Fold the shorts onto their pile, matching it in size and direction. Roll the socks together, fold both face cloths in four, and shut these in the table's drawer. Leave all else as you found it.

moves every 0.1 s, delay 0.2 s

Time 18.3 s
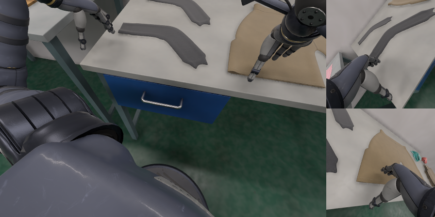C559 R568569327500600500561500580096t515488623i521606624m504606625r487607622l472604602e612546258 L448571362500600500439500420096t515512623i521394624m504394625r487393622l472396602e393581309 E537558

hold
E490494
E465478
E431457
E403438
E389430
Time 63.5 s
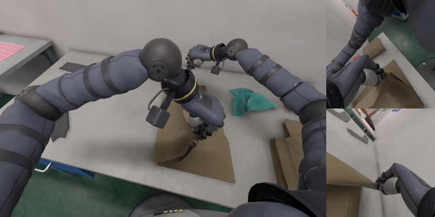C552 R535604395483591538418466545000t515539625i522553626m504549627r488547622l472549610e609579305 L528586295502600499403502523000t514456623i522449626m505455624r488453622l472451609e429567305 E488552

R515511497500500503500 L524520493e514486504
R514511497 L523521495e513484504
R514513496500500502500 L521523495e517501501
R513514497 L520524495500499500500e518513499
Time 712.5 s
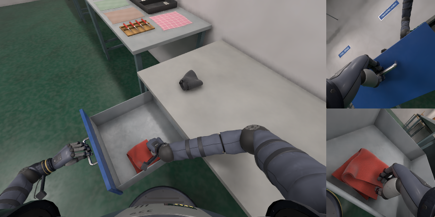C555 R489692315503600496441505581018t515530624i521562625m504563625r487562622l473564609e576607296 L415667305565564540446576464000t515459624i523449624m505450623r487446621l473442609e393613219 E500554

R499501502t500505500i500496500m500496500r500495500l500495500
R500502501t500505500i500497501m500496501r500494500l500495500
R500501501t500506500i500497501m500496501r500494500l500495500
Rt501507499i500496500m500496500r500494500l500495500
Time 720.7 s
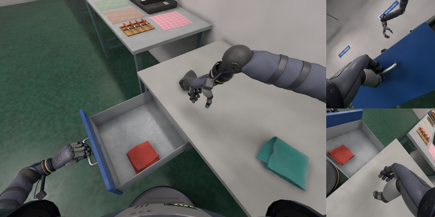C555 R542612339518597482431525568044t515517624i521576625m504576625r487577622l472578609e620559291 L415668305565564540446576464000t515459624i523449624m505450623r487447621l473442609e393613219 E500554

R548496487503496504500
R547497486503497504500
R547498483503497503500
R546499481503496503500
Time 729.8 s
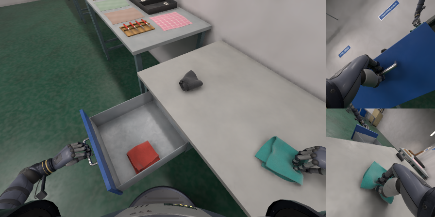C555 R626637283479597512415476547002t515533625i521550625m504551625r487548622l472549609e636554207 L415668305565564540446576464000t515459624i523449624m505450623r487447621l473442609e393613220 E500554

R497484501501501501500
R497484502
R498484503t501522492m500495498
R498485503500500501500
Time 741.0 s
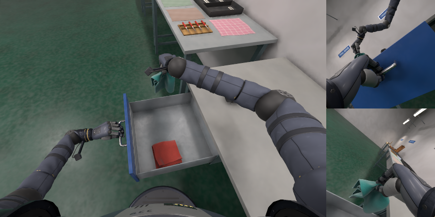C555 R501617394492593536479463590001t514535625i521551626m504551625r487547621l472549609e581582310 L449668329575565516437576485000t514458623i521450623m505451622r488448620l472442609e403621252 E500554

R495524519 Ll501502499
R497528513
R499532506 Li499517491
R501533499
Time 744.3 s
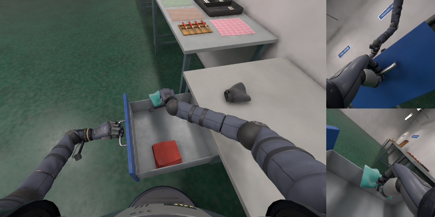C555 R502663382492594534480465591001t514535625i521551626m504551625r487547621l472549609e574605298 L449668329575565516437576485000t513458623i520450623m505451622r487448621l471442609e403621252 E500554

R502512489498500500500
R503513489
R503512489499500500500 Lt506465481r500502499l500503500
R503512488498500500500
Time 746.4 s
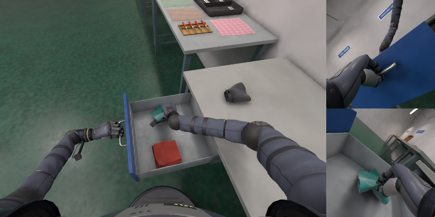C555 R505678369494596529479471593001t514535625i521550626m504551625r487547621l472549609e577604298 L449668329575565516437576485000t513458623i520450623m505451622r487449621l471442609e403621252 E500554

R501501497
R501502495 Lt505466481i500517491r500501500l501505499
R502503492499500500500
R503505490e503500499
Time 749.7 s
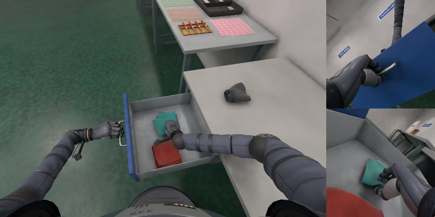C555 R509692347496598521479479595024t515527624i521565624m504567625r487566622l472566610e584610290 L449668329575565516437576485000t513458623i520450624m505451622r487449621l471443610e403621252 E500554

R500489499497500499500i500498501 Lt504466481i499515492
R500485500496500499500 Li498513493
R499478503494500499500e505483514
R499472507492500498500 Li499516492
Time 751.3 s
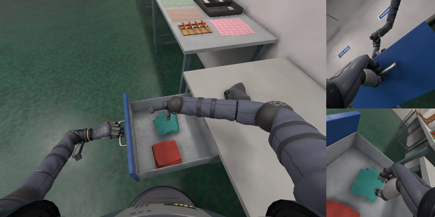C555 R507664356502600491478509597027t515526624i521568626m504567625r487568622l472570609e583589306 L449668329574565516437576485000t513458623i521451624m504452623r487449621l471443610e403621252 E500554

R492511511503496501500 Lt504466482i498514493
R493512512503496501500 Li500518491
R493513511503496501500 Li498515492
R493513510503495501500
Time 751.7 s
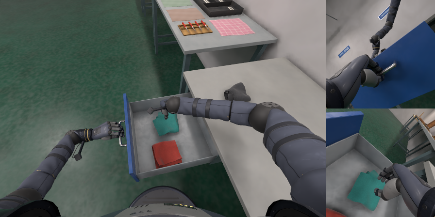C555 R504668361502600495472506596027t515526624i521568626m504567625r487568622l472570609e579591307 L449668329574565516437576485000t513458623i521450624m504452623r487449621l471443610e403621252 E500554

R493513509503495501500 Li498514493
R494514508503496501500 Li497510495
R494515507503496501500
R495516506503496501500 Li498513493
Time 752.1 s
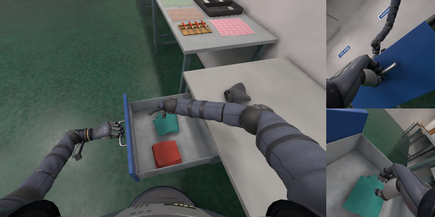C555 R501675366501600498465502594027t515526624i521568626m504567625r487568622l472570609e573594306 L449668329574565516437576485000t514458623i523451623m504452622r487449621l472443610e403621252 E500554

R495516505503496501500
R496516505502497501500 Li499516491
R496517504502497501500 Lt508465481i502517491r501502499l508507497
R496517503502498501500e486506498
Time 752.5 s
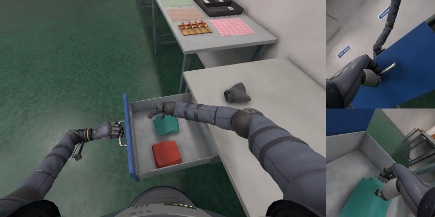C555 R498682369499600502459498591027t515526624i521568626m504567625r487568622l472570609e568598305 L449668329574565516437576485000t512458623i517450623m504452623r487449621l471443610e403621252 E500554

R497513502502498501500 Li499516492l505505498
R498508501 Ll501502499
Lr500502499l501501499
hold
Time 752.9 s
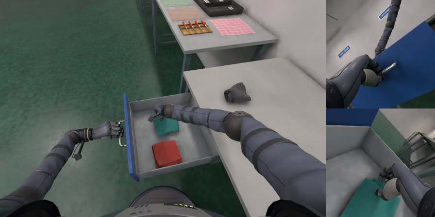C555 R496688371498600504456495590027t515526624i521568626m504567625r487568622l472570609e562600304 L449668329574565516437576485000t514458623i521451623m504452622r488449621l475443609e403621252 E500554

Lt507466481
Ll501501499
R500500499
R501503498499500499500
R501504497498500499500
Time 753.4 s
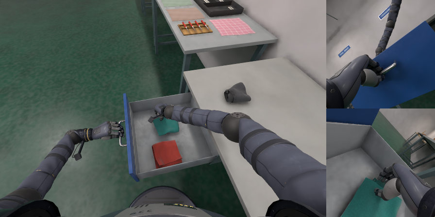C555 R496690371498600505456495589027t515526624i521568626m504567625r487568622l472570609e561600304 L449668329575565516437576485000t514458623i522450624m504452623r487449621l475441609e403621252 E500554

R501502498
hold
Lt508466481i498517491l500500499
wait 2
R501501500 Li499518491
hold
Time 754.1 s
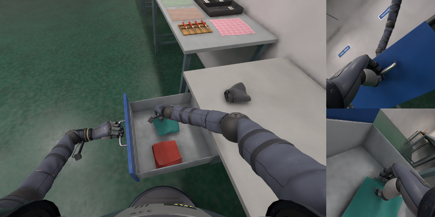C555 R496691371499600503456497590026t515526624i521568626m504567625r487568622l472570609e560601304 L449668329575565516437576485000t514458623i520450624m504452623r487449621l474441608e403621252 E500554

Rt500500501
R500501499 Lr501503499l500500501
Li498518490
Lt509465481
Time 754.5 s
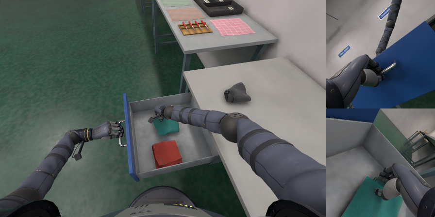C555 R496692371499600503456497590026t515527625i521568626m504567625r487568622l472570609e559601304 L449668329575565516437576485000t514458623i521450624m504452623r487449621l474441608e403621252 E500554

Ll501502500
Rt500499500
Lr500503498
Li497518490
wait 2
R501501499t500506500i500494500m500496501r500495500l500495500
R502501498
R502501497t500506500i500494500m500495500r500494500l500495500
R502501497t500506500i500494500m500494500r500494500l500495500 Lt509465480i497519489l500502499
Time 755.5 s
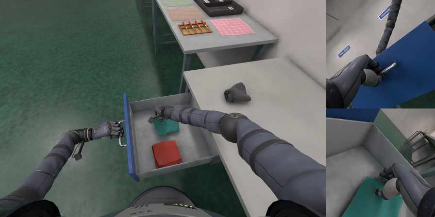C555 R496692371499600503456497590024t515527625i521566626m504567625r487567622l472569609e559601303 L449668329575565516437576485000t515458624i522451624m504452622r487449620l474441609e403621252 E500554

R502501496t500506500i500494500m500494500r500494500l500495500
R503501496t500507499i500493499m500494499r500494500l500495500
R502501497t500507499i500493499m500493499r500494500l501495500
R502501497t500507499i500493499m500494499r500494500l501495500
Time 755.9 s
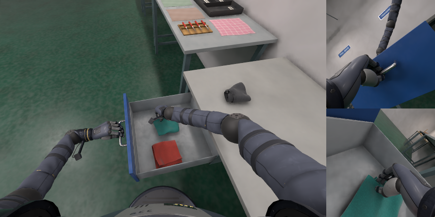C555 R497692369499600503456497590011t515534625i521559626m504560626r487559622l472562609e561601303 L449668329575565516437576485000t515458624i521451624m504452622r487450620l474441608e403621252 E500554

R502501496m500494500r500494500l500495500 Lt510465480
Rt500502499i500494499m500494499r500494499l500495500
Ri500498499m500493499l500495500 Ll501501500
Rm501492499l500495500 Li498520489
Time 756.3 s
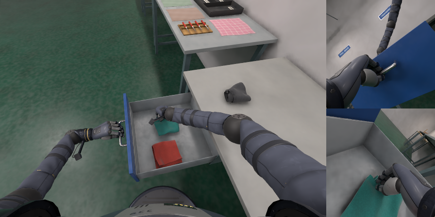C555 R497692368499600503456497590003t515537625i521554626m504555626r487551622l473555609e562602303 L449668329575565516437576485000t515458624i521451623m504452622r487450620l474441608e403621252 E500554

Rt500510498i499496499m501497499
Rt500514496i499494498m501497497
R501502498t500516496i499493498 Li499519489
Ri500493497m500496497
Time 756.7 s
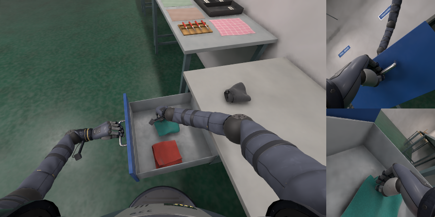C555 R497692368499600503456497590002t516535625i521553626m504551627r487548621l472549609e562602303 L449668329575565516437576485000t515458624i520451624m504452622r487450620l474441609e403621252 E500554

hold
Rt500515495
hold
R501499500t501518494i499491497m501494498
R501496500500499500500
R501493500501500500500t501518493m501494497 Ll500501500
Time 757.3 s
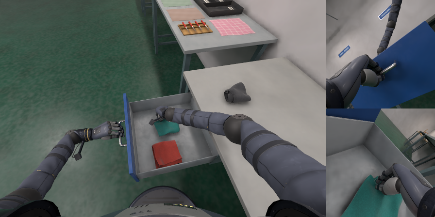C555 R497692368499600503456497590000t516538625i521553626m504553626r487548621l472549609e563602303 L449668329575565516437576485000t515458623i520451623m504452622r487450620l474441609e403621252 E500554

R502491501502501501500i499491497m500494497
R502490502502502502500i499491497
R503491504502504501500t501517494 Ll500502499
R504493505502505501500t501517494 Lt511464479
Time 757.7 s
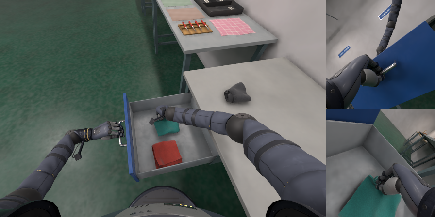C555 R498690368499600504456496590000t516539625i521552626m504553626r487547621l472549609e565601303 L449668329575565516437576485000t515458623i520451623m504452622r487450620l473441609e403621252 E500554

R504495505502505501500
R505497505503505501500m501494497
R505499506503506501500
R505500506502506501500 Li499520489
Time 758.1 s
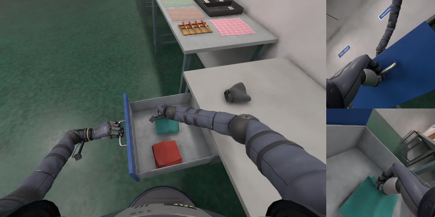C555 R499687371497600507462492592000t515540625i521552626m504552626r487547621l472549609e567601302 L449668329575565516437576485000t515458623i520451623m504452622r487450620l473441608e403621252 E500554

R504501505502505501500 Ll500501500
R504502505503505501500
R504503505503504500500
R502502504502503500500
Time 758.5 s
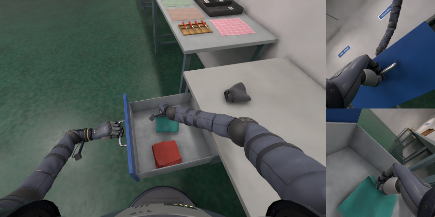C555 R501687374496599511470489595000t515540625i521552626m504553626r487547621l472549609e566603301 L449668329575565516437576485000t515458623i520451624m504452622r487450620l473441608e403621252 E500554

hold
hold
R501499499
hold
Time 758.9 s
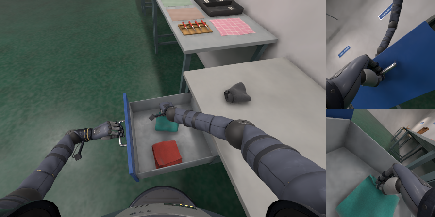C555 R502688376497599514475486596000t515540625i521552626m504553626r487547621l472549609e564605300 L449668329575565516437576485000t515458623i520451624m504452622r487450620l473441609e403621252 E500554

R501496498
R501491497500501500500
R501486496
R501485494
R503485494500501500500e513493503
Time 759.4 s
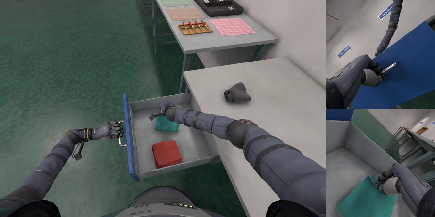C555 R502686375497599514475486596000t515540625i521552626m504553626r487547621l472549609e566605300 L449668329575565516437576485000t515458623i520451624m504452622r487450620l473441609e403621252 E500554

R504486495
R506489498500502500500
R507493501500504501500
R508497504500505500500
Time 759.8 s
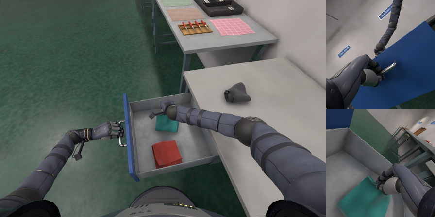C555 R504680373497599514477486596000t515540625i521552626m504553626r487547621l472549609e572602301 L449668329575565516437576485000t515458623i520451624m504452622r487450620l473441609e403621252 E500554

R507502505500505500500
R506506506500504500500
R505509507500503500500
R502510506500502500500
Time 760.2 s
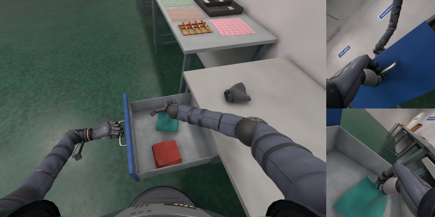C555 R506679375497599514483486598000t515540625i521552626m504553626r487547621l472549609e573602301 L449668329575565516437576485000t515458623i520451624m504452622r487450620l473441609e403621252 E500554

R500511505500502500500
R499512505
R498512504
R499509502
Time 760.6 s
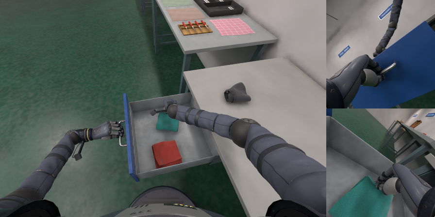C555 R508684378498599513487487598000t515540625i521552626m504553626r487547621l472549609e568604300 L449668329575565516437576485000t515458623i520451624m504452622r487450620l473441609e403621252 E500554

hold
hold
hold
hold
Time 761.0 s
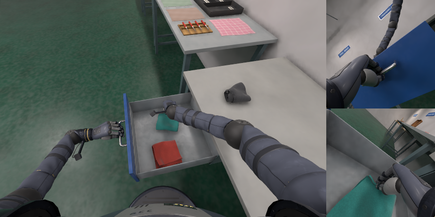C555 R507688379498599513487486598000t515540625i521552626m504553626r487547621l472549609e563605300 L449668329575565516437576485000t515458623i520451624m504452622r487450620l473441609e403621252 E500554

R500502499502501500500
R500505499
R499505499502500501500
R500504499503500501500
hold
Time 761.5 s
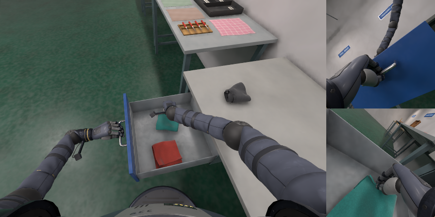C555 R507689379498599515488485598000t515540625i521552626m504553626r487547621l472549609e562606299 L449668329575565516437576485000t515458623i520451624m504452622r487450620l473441609e403621252 E500554

hold
Lr501504499
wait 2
R500501500t501510496i499496498m500498498r500504501l499504500 Lr501504498
R500500502499499500500t500498499i500508500m500507499r500508500l499510501
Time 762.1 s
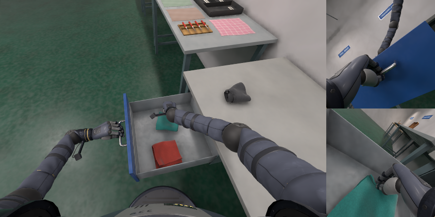C555 R507690379498598518488482598000t515540625i521552626m504553626r487547621l472549609e562607298 L449668329575565516437576485000t515458624i520451624m504452622r488450621l473441609e403621252 E500554

Rt500489499i500515500m500512499r499519502l500517501
R500499502t500487500m500512499r500515500l501514500
R500498501t500487501i499508499l501508499
R500495501t500491500i500501499m500502500l501504499
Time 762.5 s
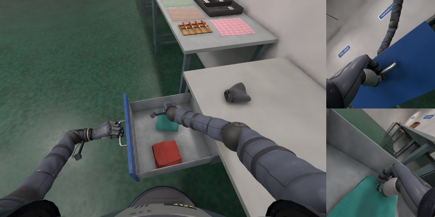C555 R507690380497599517487483598007t515538624i521559626m504559625r487557622l471559610e562607299 L449668329575565516437576485000t515458623i520451624m504452622r488450621l473441609e403621252 E500554

R500493500t500494500
R501491500i500499500
R501487500t500500501e508493505
R501484500t500503500e510492506
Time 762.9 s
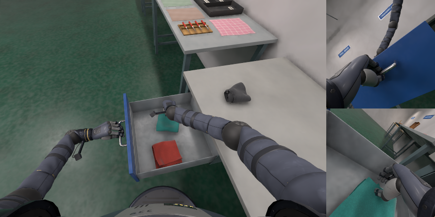C555 R506688380497599517487483598026t515525624i521566625m504566625r487566622l473568609e562606299 L449668329575565516437576485000t515458623i520451624m504452622r488450621l473441609e403621252 E500554

R501480498498500500500t500504500e513491506
R503475496496500499500e517488507
R507469493494500499500e523484509
R512465488492500499500e529480508
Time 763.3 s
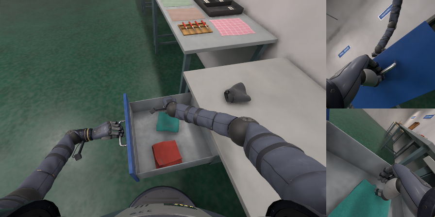C555 R507682380498599516487484598024t515526624i521565625m504566625r487566622l473568609e567603301 L449668329575565516437576485000t515458624i520451624m504452622r488450621l473441609e403621252 E500554

R516464482491500499500
R517467479491500499500 Lt511464479l501501500
R511480485494500499500
R504492495
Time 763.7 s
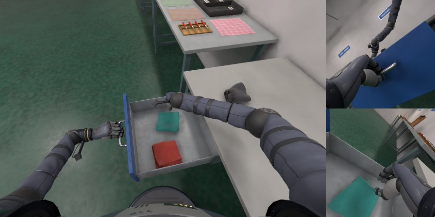C555 R512666374499600503487497599023t515528624i521565625m504565625r487566622l473568609e579595304 L449668329575565516437576485000t515458623i520451624m504452622r488450621l473441609e403621252 E500554

Ll500501500
hold
R500498499t500495500i500505500m500505500r500505500l500505500
R501489498500499500500t500487500i500514500m500514500r500512500l500513500
